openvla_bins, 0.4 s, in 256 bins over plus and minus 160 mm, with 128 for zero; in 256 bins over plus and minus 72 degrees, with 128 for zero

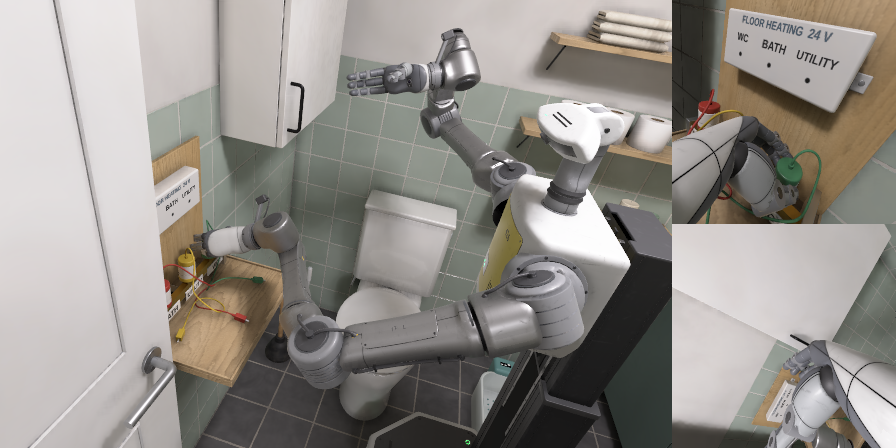R 80 -335 981, -74 31 -59, -66 -16 74, 104, tips 9 -10 133, 25 112 135, 7 113 135, -11 113 131. L -337 44 1127, -54 11 84, 81 -20 55, 31, tips 15 -26 134, 27 -73 136, 8 -74 135, -11 -47 60. Base. Camera 790, 13 -84 -53

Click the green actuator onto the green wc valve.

127 128 129 128 128 128 255 128 128 128 128 128 128 128 128 128 128 128 128 130 115 120 128 128 128 42 128 128 128 128 128 128 128 128 128 128 128 128 128 128 128
